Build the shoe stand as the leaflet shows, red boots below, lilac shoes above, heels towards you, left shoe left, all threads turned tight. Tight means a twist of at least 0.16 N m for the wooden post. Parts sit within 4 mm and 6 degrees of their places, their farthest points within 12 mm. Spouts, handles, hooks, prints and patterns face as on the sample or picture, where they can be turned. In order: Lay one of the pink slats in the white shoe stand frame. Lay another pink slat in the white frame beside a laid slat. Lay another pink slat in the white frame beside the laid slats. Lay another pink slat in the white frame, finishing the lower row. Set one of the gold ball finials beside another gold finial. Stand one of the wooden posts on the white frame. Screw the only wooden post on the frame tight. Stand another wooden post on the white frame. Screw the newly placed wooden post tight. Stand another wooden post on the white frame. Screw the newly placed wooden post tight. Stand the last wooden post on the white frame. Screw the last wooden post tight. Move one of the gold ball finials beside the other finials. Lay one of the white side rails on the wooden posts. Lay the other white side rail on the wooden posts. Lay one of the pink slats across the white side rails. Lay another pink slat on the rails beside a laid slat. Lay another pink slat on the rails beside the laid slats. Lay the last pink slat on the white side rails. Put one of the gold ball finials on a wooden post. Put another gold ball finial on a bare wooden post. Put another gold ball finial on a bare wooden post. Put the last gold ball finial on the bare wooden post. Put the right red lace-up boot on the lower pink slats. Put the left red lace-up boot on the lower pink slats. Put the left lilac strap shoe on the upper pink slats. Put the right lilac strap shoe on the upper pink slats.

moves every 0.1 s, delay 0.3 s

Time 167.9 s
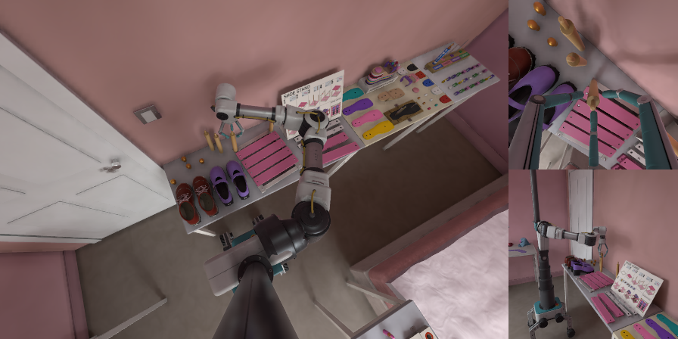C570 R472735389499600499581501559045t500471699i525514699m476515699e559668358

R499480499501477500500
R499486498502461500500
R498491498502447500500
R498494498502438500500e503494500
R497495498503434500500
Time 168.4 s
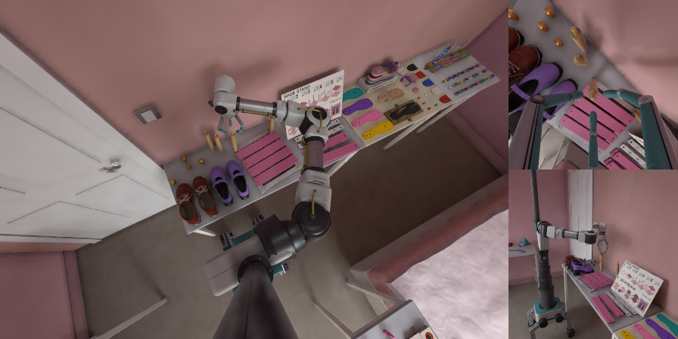C570 R472726390499600500574501567046t500470699i526514699m475515700e559665358

R496495498503432499500
R495495498503432499500
R493495498503432499500
R492495498503432499500e497495501
R492495498504432498500e497495501
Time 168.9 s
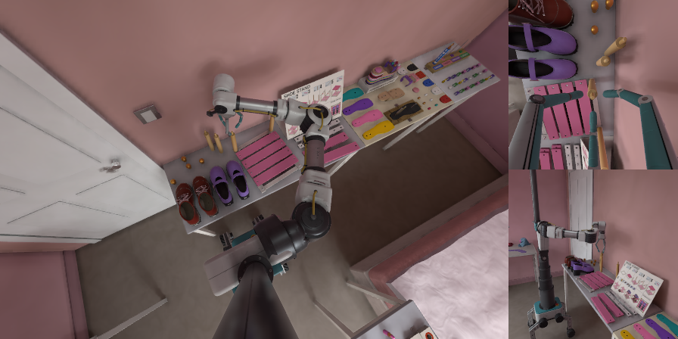C570 R471723389498600502490497600046t500470699i526514699m475515700e559662358

R491496497504432498500e496496501
R490497497504432497500e495496501
R489497498504432497500e495495501
R488497498504432497500
R487498497504432497500
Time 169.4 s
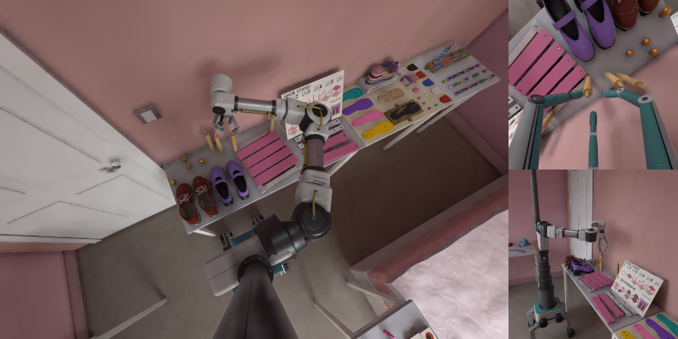C570 R469722389497600505418495557046t500470699i526514699m475515700e558661359

R486498497505433496500
R484498497505433496500
R483498497505433496500e488496502
R482499497505432495500e490495501
R482499497506432495500
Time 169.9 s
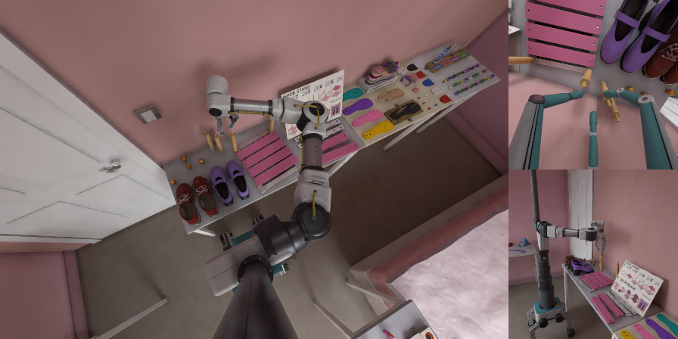C570 R463721389496600507410499457046t500470699i526514699m475515700e554659359

R482499498506432495500
R481499497506432494500
R481500497506433494500
R484501497506435494500e489495501
R487504497505444494500
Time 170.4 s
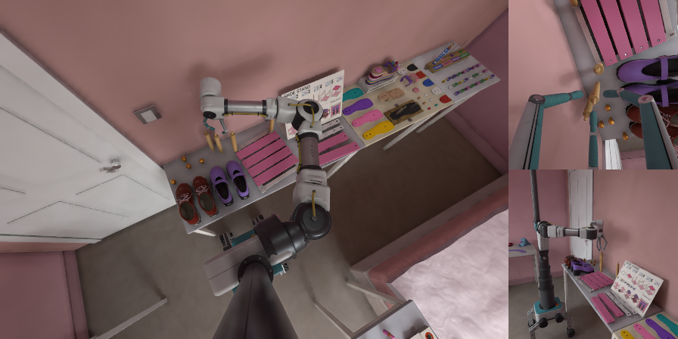C570 R456722389494599510484509402046t500470699i526514699m475515700e548658360

R491507498504457496500
R493511498503472497500
R496514498
R498512498
hold
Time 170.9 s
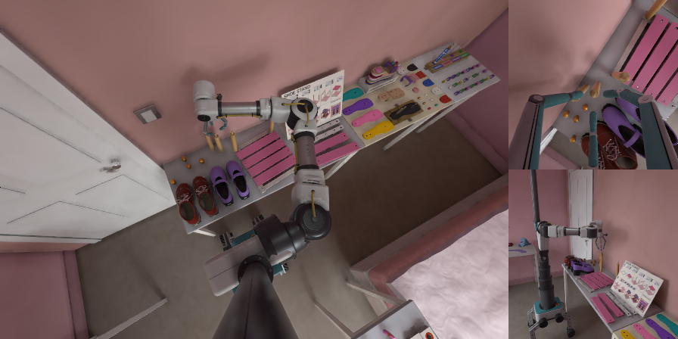C570 R450723388493599512559513420046t500470699i526514699m475515700e545657360

hold
hold
hold
R500509499
R500519499
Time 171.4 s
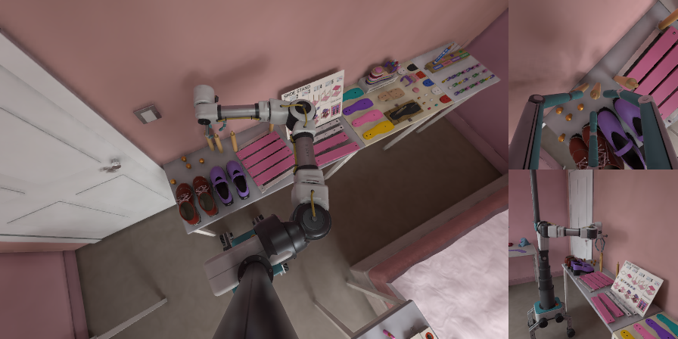C570 R450727388494599512566513426046t500470699i526514699m475515700e544658360

R500529499
R499532499
R499530498
R499525498
R499519498
R499514499
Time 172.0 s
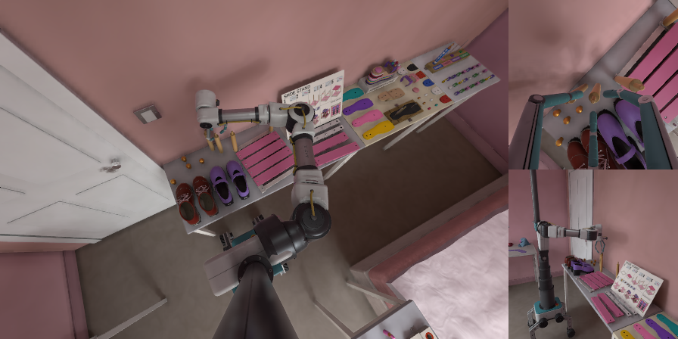C570 R450736388494599512566513426046t500470699i526514699m475515700e544664360

R500509499
hold
hold
hold
hold
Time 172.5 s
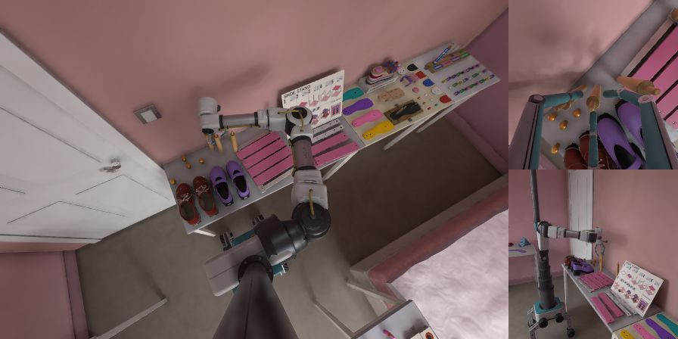C570 R450744388494599512566513426046t500470699i526514699m475515700e544667359

Rt500505500i495498500m505497500
Rt500511500i491495500m510494500
Rt500512500i490495500m510494500
Rt500511500i490495500m509495500
Rt500506498i492495497m509495497
Rt500515494i480488492m521488491
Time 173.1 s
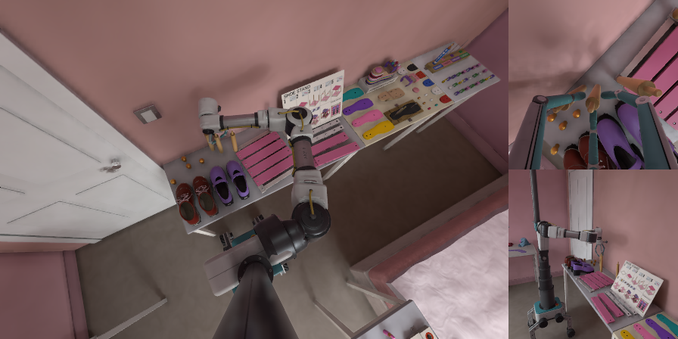C570 R450744388494599512566513426026t500481699i518510699m483510700e544667359

Rt500524489i469481484m532481483
Rt500525490i467482484m533481483
hold
Ri467481484m532480484
hold
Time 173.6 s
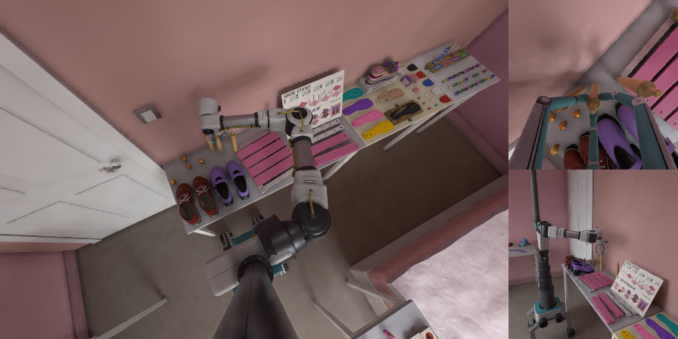C570 R450744388494599512566513426020t500485698i515509699m487509699e544667359

hold
R499491498
R500483498
R503476497
R509473494
R522469487e525484500
R535465481500501500500e539482498
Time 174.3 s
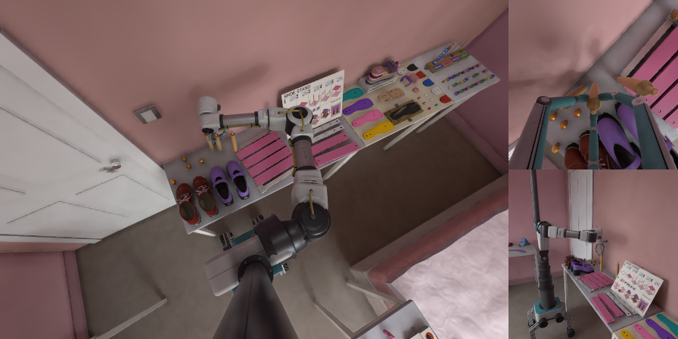C570 R450740388494599512566514426020t500485698i515509699m486509699e545665359

R548465474e551482495
R555466471
R558468469
R559469469t500523491i466482483m532479483
R560469469
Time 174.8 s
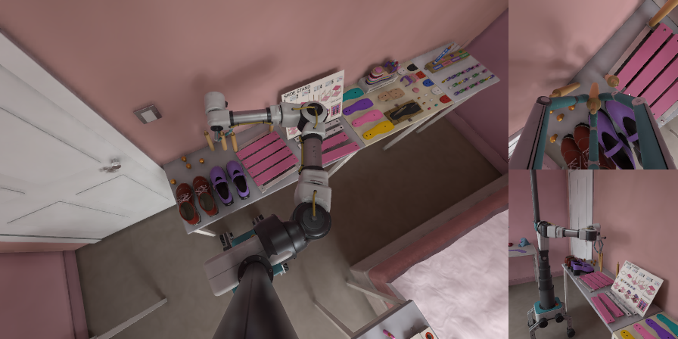C570 R464727381493599513565514425020t500485698i515509699m486509699e560659358

R560469470
R560468472
R561468473
R561467476499501499500
R561466478
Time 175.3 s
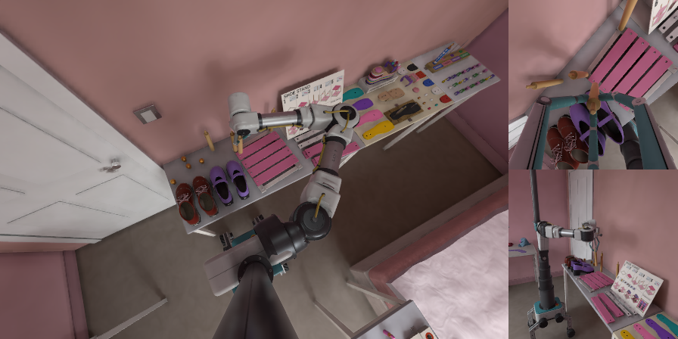C570 R489715370493599513565514425020t500485698i515509699m486508699e584654350

R561465481
R562464483
R562463486
R562462489
R561461493
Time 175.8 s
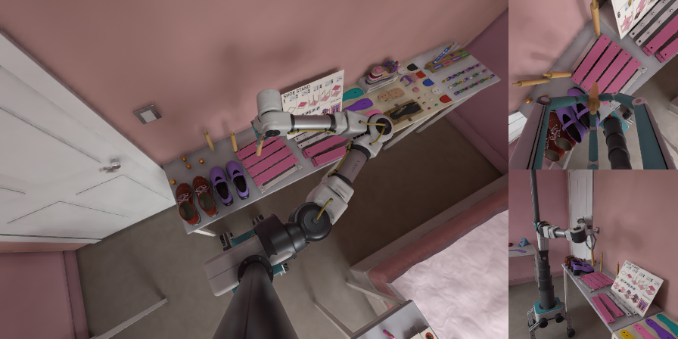C570 R514701362493599513564514425020t500485698i515509699m486508699e606650335

R561461497500501499500
R560460501
R559460505
R558466507t500522492i467481484m533481483
R555478509
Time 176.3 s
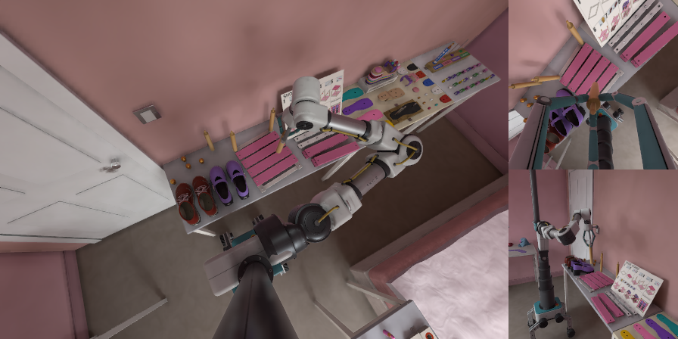C570 R537688360493599513564514424020t500485698i514509699m486508699e619649321

R548500508500501499500
R538522506e518512465
R526544504e517513463
R515559502e515512464
R507567500
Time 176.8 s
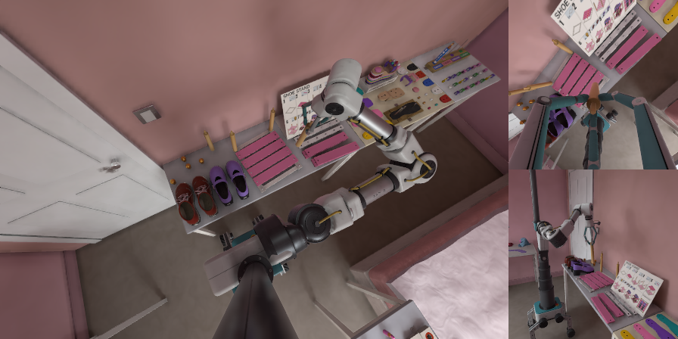C569 R561681364494599512563514424020t500485698i515509699m486509699e628652305

R502570499
R500571498e509503476
R499571498501501500500e507502481
R499565498e505502486
R499557497
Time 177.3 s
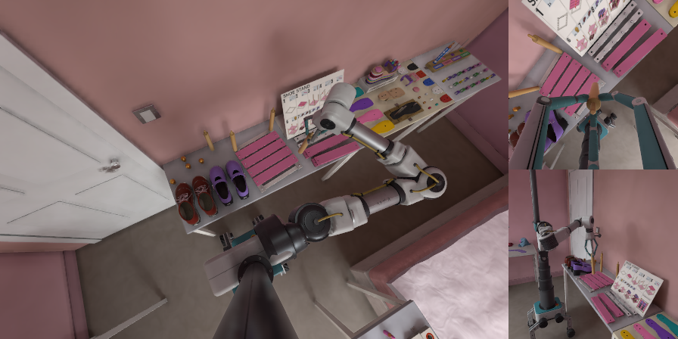C569 R565707365494599512563513424020t500485698i515509699m486509699e633654293

R499544498
R499532498
R499520498
R499512498
R499506498
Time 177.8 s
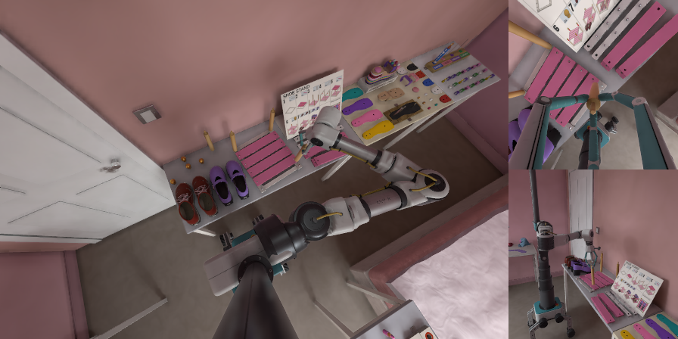C569 R564731365494599513563513423020t500485698i515509699m486509699e633655291

R499502499
hold
hold
hold
R504499498498500499500
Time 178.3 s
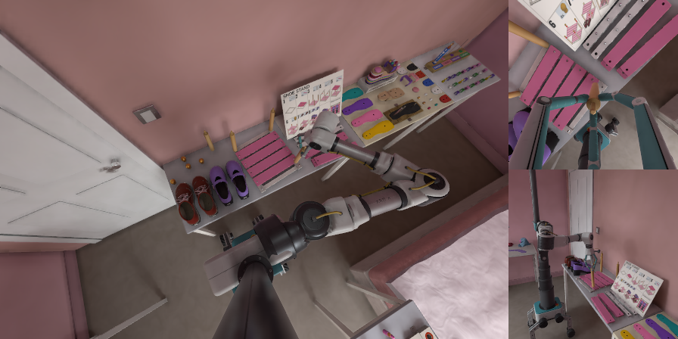C569 R564734365494599513563514423020t500485698i515509699m486509699e633655291

R509500497495500498500
R511500497494500498500
R510500497494500498500
R506500497
R503501498
hold
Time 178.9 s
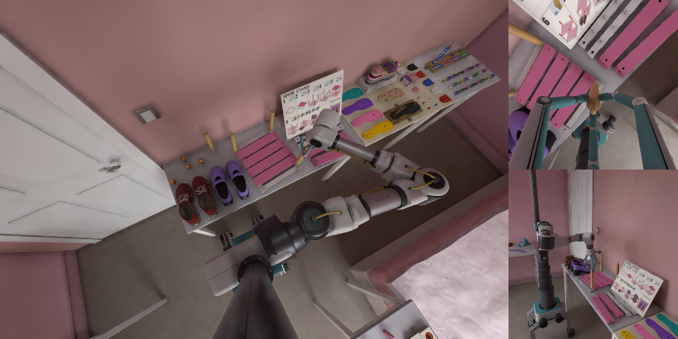C569 R567735364496600508563509423020t500485698i515509699m486509699e633655292

R500500498500500499500
hold
Rt500521493i466482483m533480483
hold
hold
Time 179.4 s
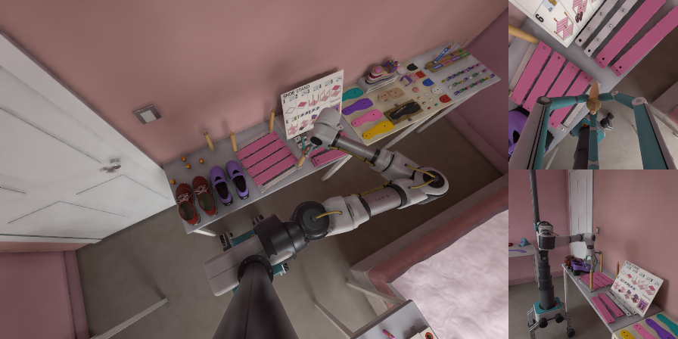C569 R569735364497600506563506422020t500485698i515509699m486509699e633655292

R500499499
R500501498
R500502498
R500503498
R499504499
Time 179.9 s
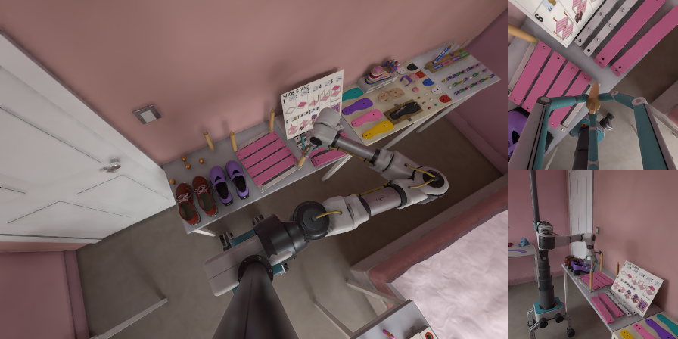C569 R569736363498600506563506422020t500484698i514509698m486508699e633655292

R499505499
R499506499
R500507499
R500507499
R500507499
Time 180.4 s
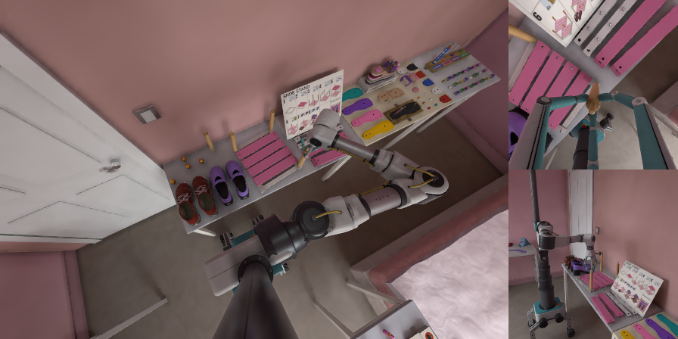C569 R569737364498600506563506422019t500484698i514509698m486508699e633654293

hold
Ri468482484m534482483
hold
hold
R500503498
R500498498
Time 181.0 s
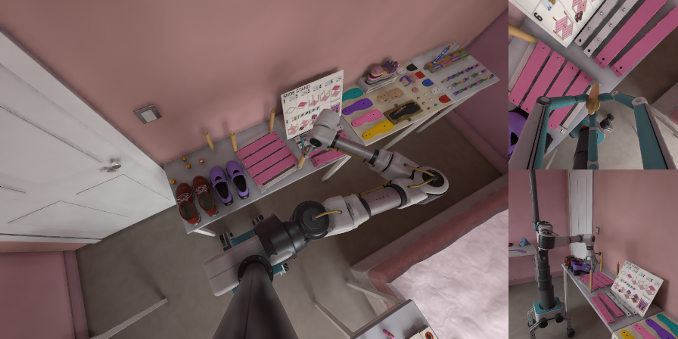C569 R569737365497600507563507423019t500483698i514508698m486507698e634654293

R500494498
R499491499
R497489500
R494489500
R490492501
R488495502
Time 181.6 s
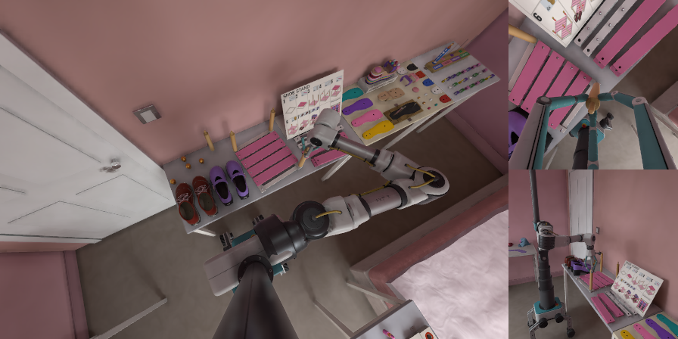C569 R569736363497600506563506422020t500483698i515508698m486507698e633654292

R488498502
R489499502
R492500501
hold
R498500499
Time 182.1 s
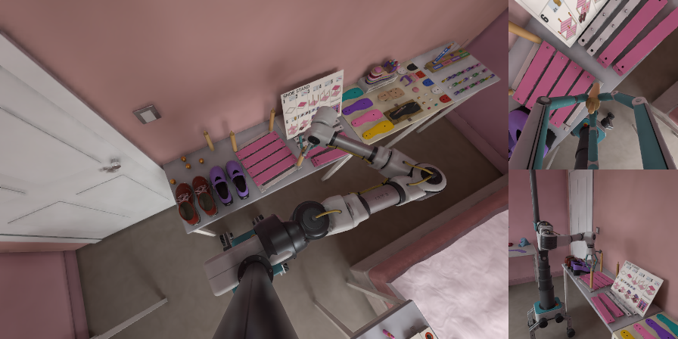C570 R565734364498600506563506422020t500483698i515508698m486507698e632654296

Rt500523491m533482483
hold
hold
R503499497501500500500
R508499495502500501500e505502485
R511499494e508503480
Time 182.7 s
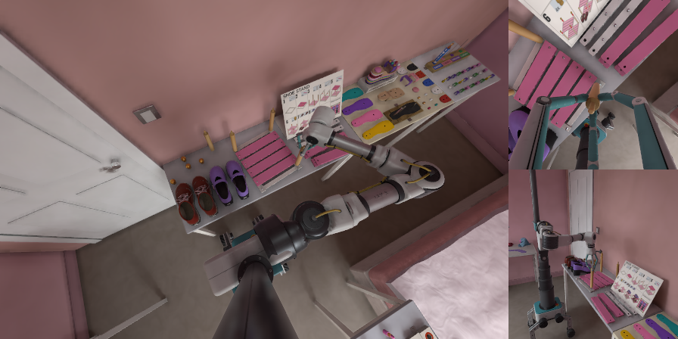C569 R564735365498600506563506422019t500483698i515508698m486507698e631654297

R513499493502500502500
R510500494
R507500496501500501500
R504500497501500501500
R502500498
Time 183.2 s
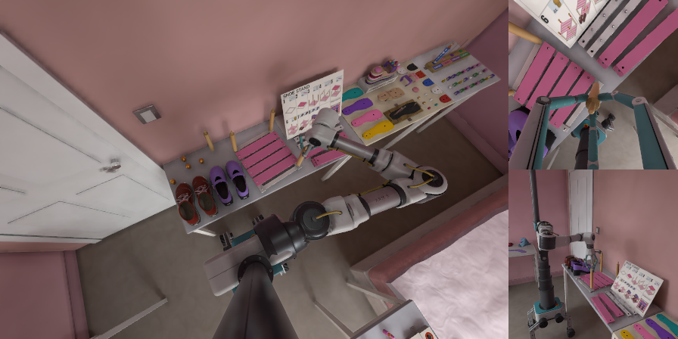C569 R567735364496600507563508423019t500483698i515508698m486507698e633655292

hold
hold
R499499499
hold
hold
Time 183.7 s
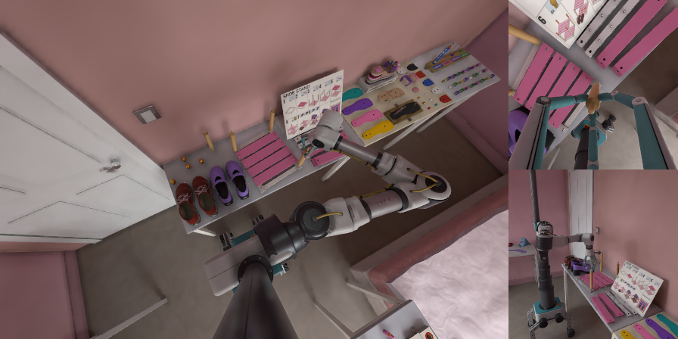C569 R569735363495599509563510423019t500483698i515508698m486507698e634655289

R499500499
R499501499
R499503499499500499500
R499503499
R499504499
R499505499
R500507498
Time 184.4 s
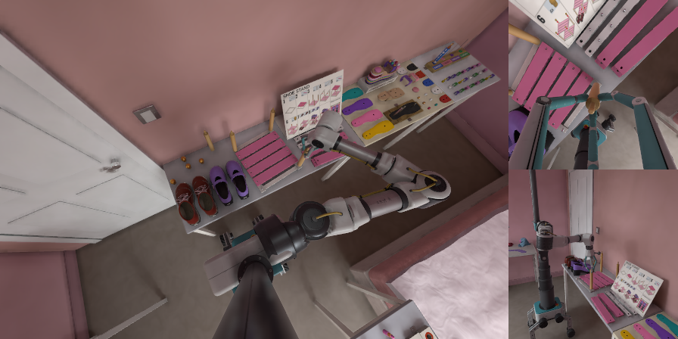C569 R569736363495600508563509423019t500483698i515508698m486507698e634655289

R500507498
hold
R499501499
R499500499
hold
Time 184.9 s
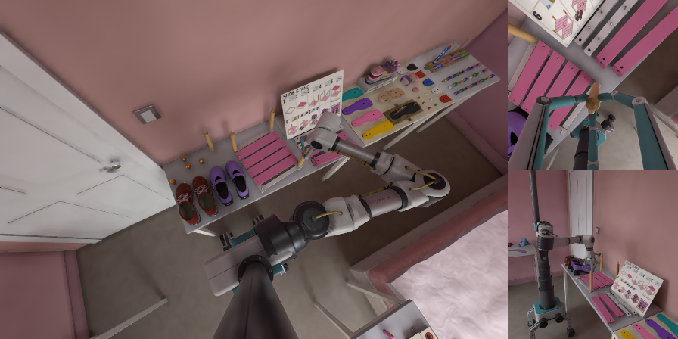C570 R569739363496600508563509423019t500483698i515508698m486507698e634655290

hold
R499500499500511501500t500519494i472485488m528484487
R500500499499524502500t500516495i475487490m525486489
R500500499499542504500t500514496i478489491m523487490e501501496
R500500499498555505500t500513496i479490491m521488491
R499500499497564505500t500512497i480491493m520489492e501504499
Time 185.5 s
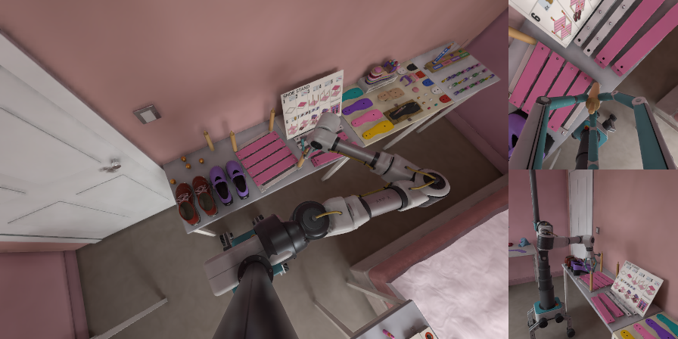C569 R569739363496600508555509417020t500483698i515508698m486508698e634655291

R499500499497568505500i481491493m519489492
R499500499496569506500t500511497i482492493m518490492
R499500499497569506500i483492494
R500500499497570506500e502503498
R500500499497570506500m517490493
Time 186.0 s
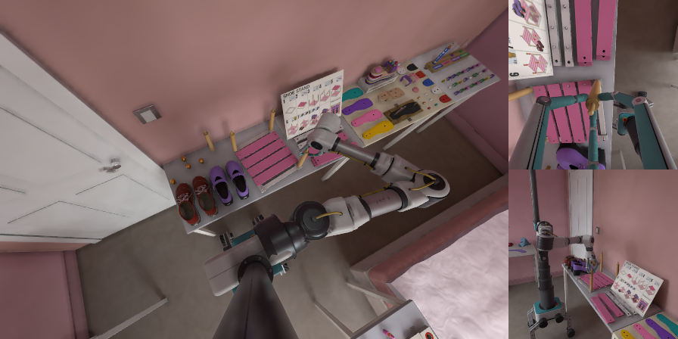C569 R569739363496600508474507404020t500483699i515508698m486508699e634655290

R500500499497570506500
R499500499496570506500i484493494e501503499
R499500499496569506500
R499500499497569506500
R499500499497569506500
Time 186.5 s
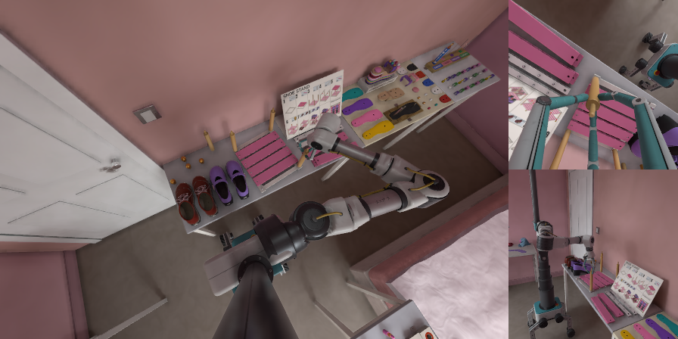C569 R569739363496600508405498468021t500483698i515508698m485508699e634656290

R499500498497569506500
R499500498497569506500
R499500498497569506500
R499500498497569506500
R499499499497569506500
